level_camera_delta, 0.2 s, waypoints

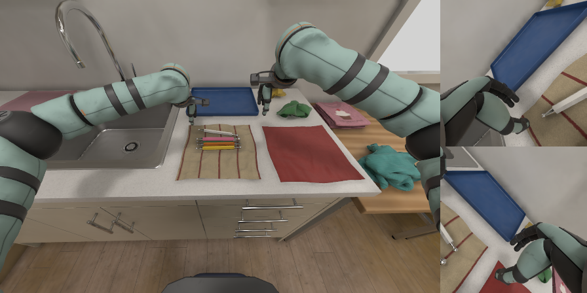R 137 258 413, 0 100 -1, 0 1 100, 46, tips 13 11 105, 17 71 105, 4 68 105. L -103 336 456, 0 100 0, 1 0 -100, 31, tips 13 -17 105, 18 -61 105, 4 -61 105. Base. Head 0 35. Camera 1295, 0 73 68, 100 0 0

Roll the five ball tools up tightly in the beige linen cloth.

R484525517501500500492t500504500i500495500m500496500 L500505500500500500499t500499500i500501500m500499500 B500500500
